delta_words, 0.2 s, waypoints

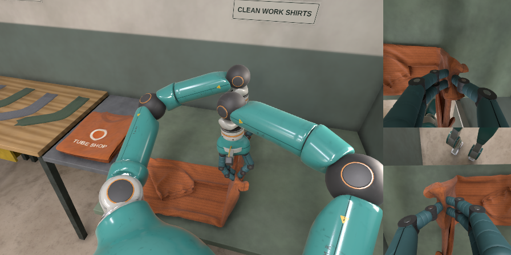R 130 556 508, 13 99 -4, -97 14 22, 2, tips 0 -15 145, 12 4 146, -12 4 146. L 173 558 679, 14 99 -4, 97 -14 -21, 2, tips 0 16 145, 12 -4 146, -12 -3 146. Base. Camera 787, 0 60 80, 100 0 0

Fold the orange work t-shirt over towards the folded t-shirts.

R right 0 tipaway 0 close 2t500531482i500476486m500475485 L up 1 tipaway 0 close 2t500469482i500524486m500525485 B480528500
